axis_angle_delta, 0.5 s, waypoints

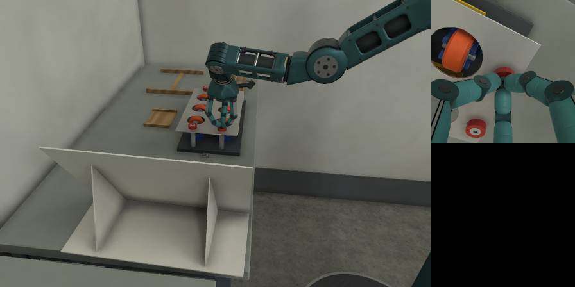R 545 262 111, 1 2 -100, -66 75 1, 6, tips 0 -12 152, 9 5 151, -9 5 151. Base. Camera -177 830 632, 67 -50 -55, -60 -80 1

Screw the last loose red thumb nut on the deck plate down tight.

position: 0.0 0.0 -0.7; rotation: -0.15 0.05 -0.99 7.1; gripper: 1.4; thumb: 0.0 -0.1 0.1; index: 0.6 0.3 0.4; middle: -0.4 0.2 0.4
base: 0.0 0.0 0.0
